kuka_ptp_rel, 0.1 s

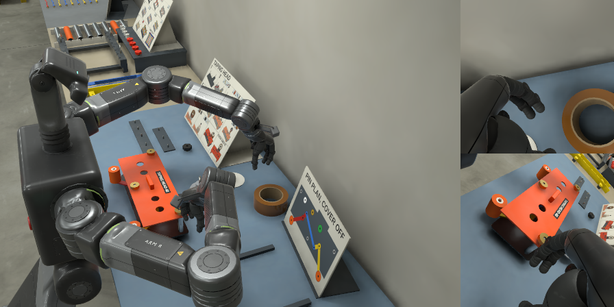R joints 101 56 -98 128 115 -55 -35, 296 -103 182, 0 0 -100, -16 99 0, 44, tips 15 17 124, 24 76 125, 6 76 125, -10 40 66, -22 39 59. L joints 99 20 -104 71 74 -76 82, 608 119 149, -15 -9 -98, -88 -45 17, 46, tips 15 -16 125, 24 -77 125, 6 -77 125, -10 -40 66, -21 -39 60. Torso joints 330. Base. Camera 11 -1030 1063, 32 76 -56, 92 -39 1

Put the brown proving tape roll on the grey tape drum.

R: PTP_REL {A1 0.12, A2 -0.01, A3 0.09, A4 0.01, A5 0.12, A6 -0.10, A7 0.06}
R: GRIP(43.9)
L: PTP_REL {A1 -1.87, A2 -3.93, A3 0.53, A4 -7.82, A5 0.48, A6 -1.94, A7 3.56}
L: GRIP(45.9)
SET_torso({t1 -1.0})
